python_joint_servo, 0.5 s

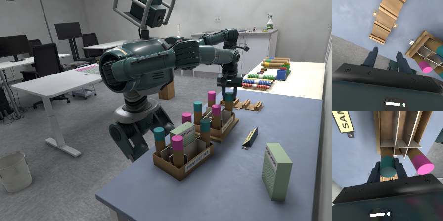R joints 103 -7 -104 81 -70 68 -22, 385 157 139, -5 18 -98, -96 -26 0, 37. L joints 119 88 -104 129 101 -102 57, 309 356 203, 0 0 -100, 25 -97 0, 52. Torso joints 322. Base. Camera 708 -789 527, -55 73 -41, 82 57 -8
right.servo_j([1.804, -0.124, -1.807, 1.411, -1.226, 1.179, -0.383])
right.gripper.move(0.037)
left.servo_j([2.085, 1.535, -1.810, 2.257, 1.758, -1.772, 0.987])
left.gripper.move(0.052)
torso.move(0.322)
base.move(0.000, 0.000, 0.000)

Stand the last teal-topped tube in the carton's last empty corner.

right.servo_j([1.793, -0.127, -1.818, 1.412, -1.237, 1.166, -0.379])
right.gripper.move(0.052)
